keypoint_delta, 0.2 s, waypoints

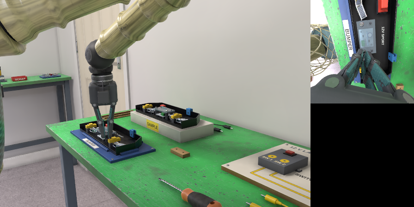R -163 292 940, 0 100 1, 99 0 17, 8. Camera 350, -1 22 97, 100 4 0

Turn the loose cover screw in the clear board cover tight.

R487499503510500514492500486
